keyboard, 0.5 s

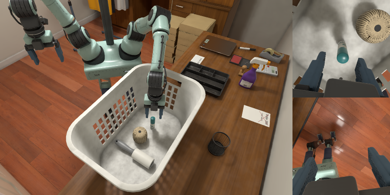R -425 482 652, 0 100 0, -98 0 -20, 94. L 38 735 537, -1 100 -9, -100 0 8, 56. Camera 865, 0 75 67, 100 0 0

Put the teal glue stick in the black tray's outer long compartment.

L> a3 f38 w1
